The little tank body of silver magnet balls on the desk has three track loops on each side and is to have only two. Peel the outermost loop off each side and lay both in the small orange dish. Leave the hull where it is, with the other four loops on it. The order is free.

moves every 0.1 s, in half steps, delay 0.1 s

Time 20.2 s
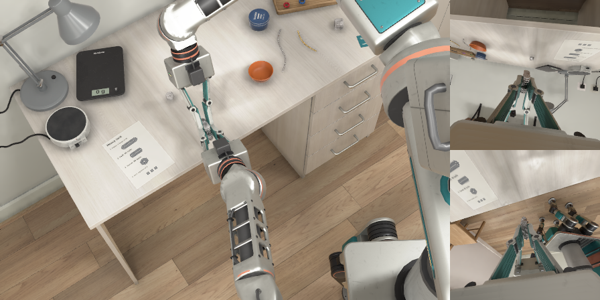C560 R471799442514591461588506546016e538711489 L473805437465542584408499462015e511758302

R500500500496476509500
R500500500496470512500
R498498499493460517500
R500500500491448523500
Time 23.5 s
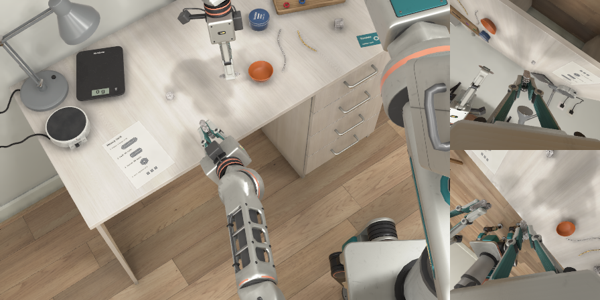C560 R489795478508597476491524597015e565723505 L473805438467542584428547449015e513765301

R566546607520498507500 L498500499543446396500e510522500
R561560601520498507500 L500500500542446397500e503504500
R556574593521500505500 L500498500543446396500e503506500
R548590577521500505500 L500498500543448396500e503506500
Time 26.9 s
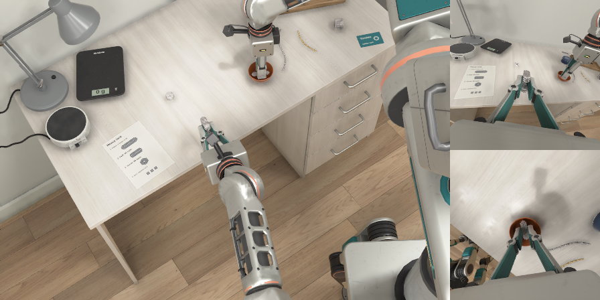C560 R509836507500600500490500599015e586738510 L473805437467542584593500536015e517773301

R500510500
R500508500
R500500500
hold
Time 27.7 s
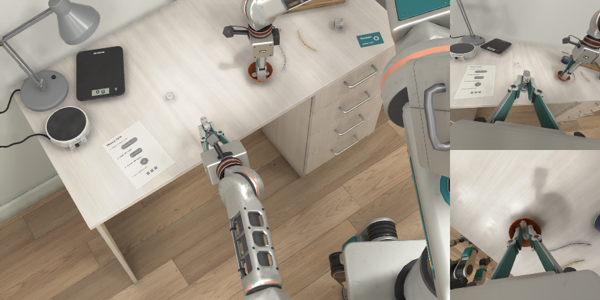C560 R508837507500600500490500600015e585738510 L473805437467542584593500536015e517773301

R500500500500500500510
R501500498500500500508
hold
hold
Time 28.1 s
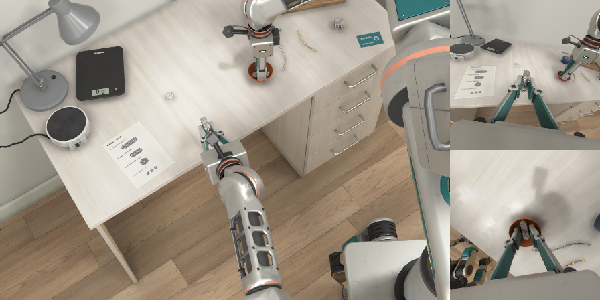C560 R508837507500600500490500599025e585738510 L473805437467542584593500536015e517773301

R502502501
hold
R500498500
R500486500
R500466500
R498434499500502500500
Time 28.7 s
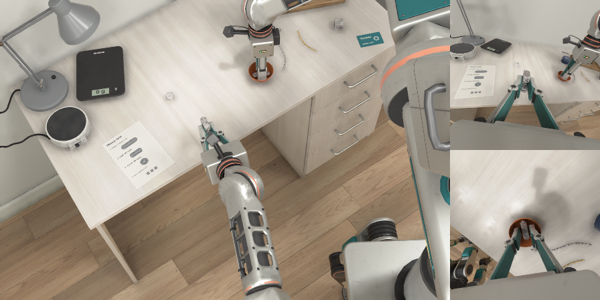C560 R509837507500600500490500599023e586738510 L473806437467542584593500536015e517773301

R498408499498506499503
R494390491497516498500
R492386484491528496500
R484392474489538492500
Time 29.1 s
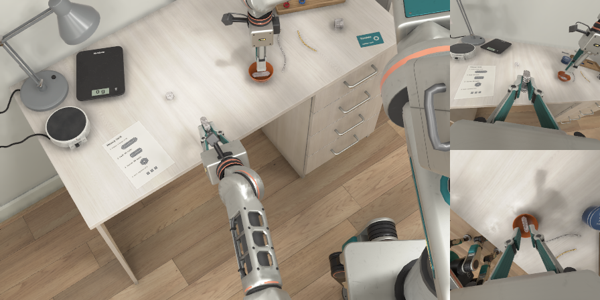C560 R508823506500600499494501600023e591740510 L473805437467542585593500536015e517773301

R479402468487542491500
R470414456488544489500
R465424450488544489500
R459434441487546488500
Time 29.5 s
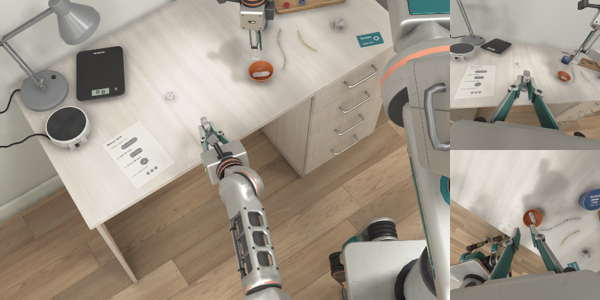C560 R505805501503600492517508598026e587737510 L473806437467542584593500536015e517773301

R456442434487544488500
R453452429488544486500
R451460425488544486500
R447468423489544485500e432458481
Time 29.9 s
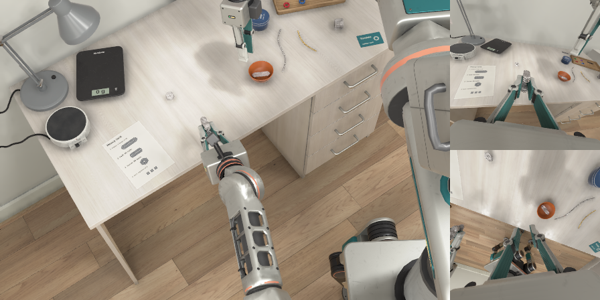C560 R497795490507598483543512589026e577730509 L473805437467542584593500536015e517773301

R447476420489544485500e434464479
R445482419489542485500
R445486419492542484500
R447488417492542484500
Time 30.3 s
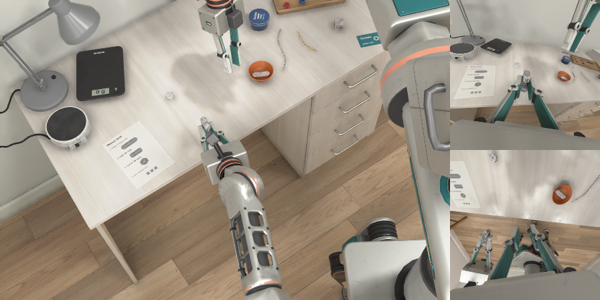C560 R488790477511596475566512574026e565722505 L473806437467542584593500536015e517773301

R448490418491542481500
R448494415491542481500
R448498415491542481500e434484462
R452508413493536483500e437492461
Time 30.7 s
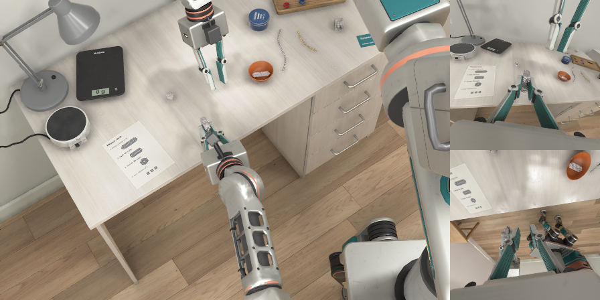C560 R479788462514593467584507554026e552716499 L473805437467542584593500536015e517773301

R456516414493528485500e441498462
R470526432496518492500e455496470
R484530451498510496500e473506483
R496522478e491508496
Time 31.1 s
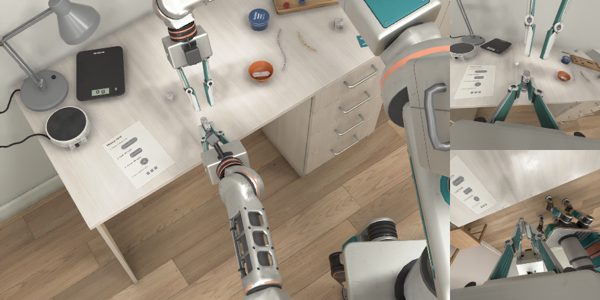C560 R471790448516591461593500538026e541715492 L473806437467542584593500536015e517773301

R501512491e497508500
Re502500501
hold
hold
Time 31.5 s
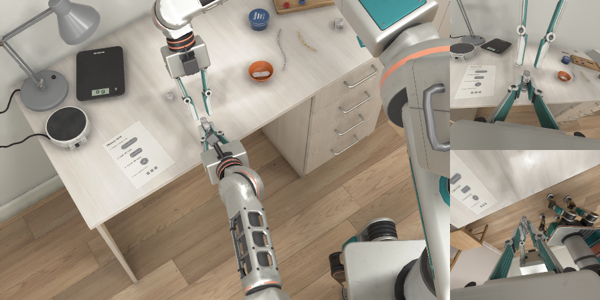C560 R470793445516590460593500536026e539715492 L473805437467542584593500536015e516773301

R501510496
R503518492
R505522489
R504520491499500502500
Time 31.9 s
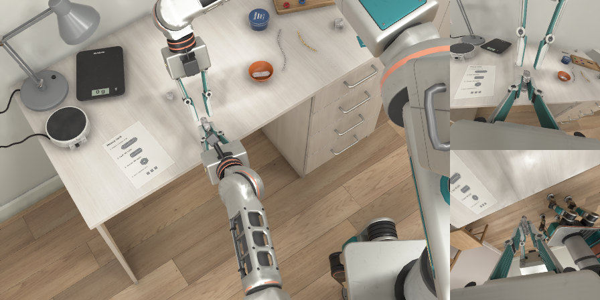C560 R470795444516590460593500536026e539716492 L473806437467542584593500536015e517773301

R503518492
R502514494
R502510494
hold
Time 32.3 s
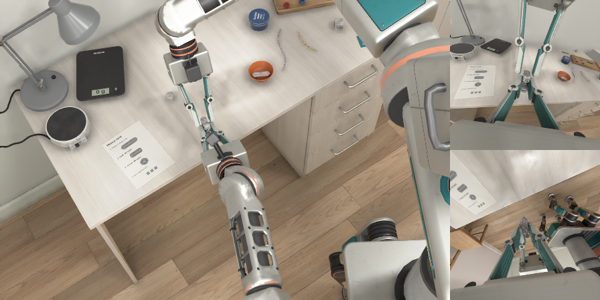C560 R471798443515590460593500536026e539717492 L473806437467542584593500536015e517773301

hold
R500500500
R500500500500500500474
hold
hold
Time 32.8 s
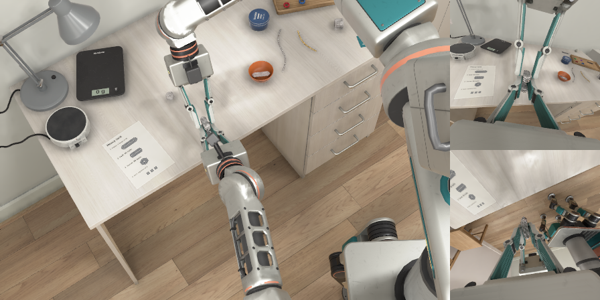C560 R471798442515590460593501536026e539717492 L473805437467542584593500536015e517773301

hold
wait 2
L502500501500500500510
L502500501500500500507
hold
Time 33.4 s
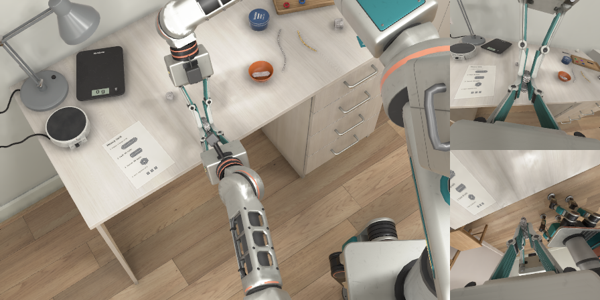C560 R471799443515590460593500536015e539717492 L473805437467542584593500536015e517773301

R500498500
L498498499
L497494500
L499492502
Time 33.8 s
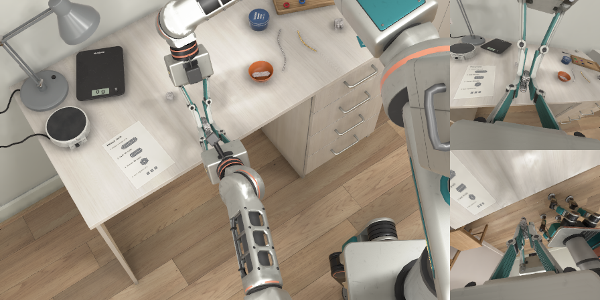C560 R471798443515590460593501536015e539717492 L473805438467542584593500536022e517773301

hold
hold
L500498500
L500498500500500500478
hold
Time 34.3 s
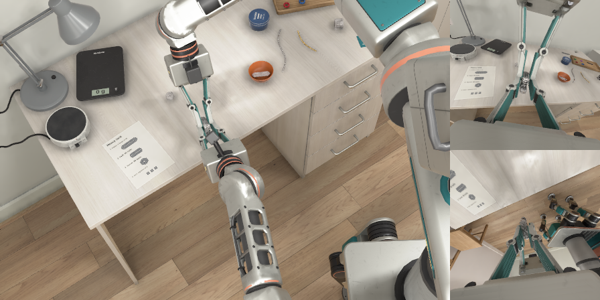C560 R471798443515590460593501536015e539717492 L473804438467542584593500536022e517773301

L500500500
hold
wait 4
R498498499499494502500
R498498499498488506500
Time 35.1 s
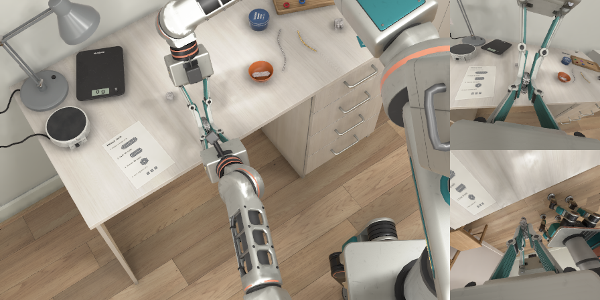C560 R471799443515590460593500536015e539717492 L473804438467542584593500537015e516773301

R498500499497484508500
R500500500496484509500
R500500500497482508500
R500498500497482508500
